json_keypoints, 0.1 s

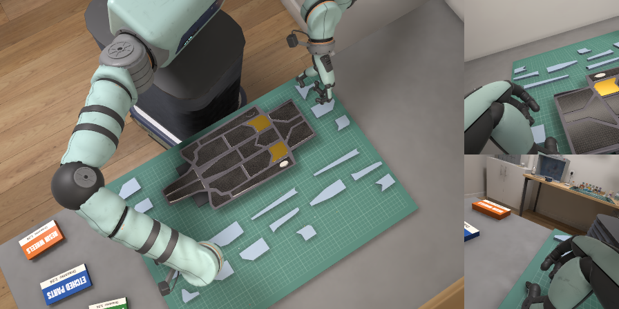R 404 -516 42, -19 -46 -86, -95 31 5, 13, tips 14 21 91, 14 57 92, 6 37 62. L 476 27 96, -11 -47 -88, -99 13 5, 26, tips 13 -12 91, 13 -66 92, 6 -37 62. Base. Camera 584 -419 1016, -17 21 -96, 78 62 0
{"right": {"points": [427.0, -460.7, 146.1, 419.6, -521.6, 41.6, 388.0, -511.3, 43.2], "thumb": [14.3, 21.0, 90.8], "index": [14.2, 57.1, 91.8], "middle": [5.5, 36.7, 62.1]}, "left": {"points": [488.9, 82.5, 201.7, 453.1, 29.5, 97.5, 498.9, 23.5, 95.2], "thumb": [12.8, -12.5, 90.5], "index": [13.1, -66.0, 91.7], "middle": [5.6, -36.6, 62.2]}, "base": [0.0, 0.0, 0.000]}

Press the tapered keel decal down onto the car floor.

{"right": {"points": [426.9, -460.7, 146.3, 419.9, -521.7, 41.8, 387.8, -511.3, 43.4], "thumb": [14.4, 21.4, 90.9], "index": [14.3, 57.3, 91.8], "middle": [5.5, 36.8, 62.2]}, "left": {"points": [507.2, 152.3, 210.3, 475.3, 96.9, 106.2, 521.7, 93.6, 104.1], "thumb": [12.9, -11.8, 90.5], "index": [13.0, -65.8, 91.6], "middle": [5.6, -36.7, 61.5]}}
